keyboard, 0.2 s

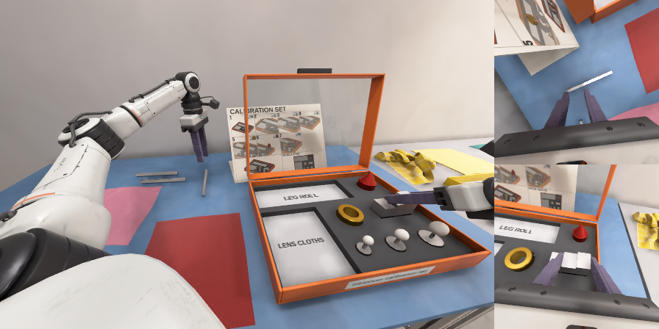R 441 313 354, -11 69 72, 99 0 16, 67. L -175 295 578, 5 100 -1, -14 0 -99, 37. Base. Head 45 30. Camera 398, 0 50 87, 100 0 0

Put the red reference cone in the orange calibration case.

R> f3 s1 x10
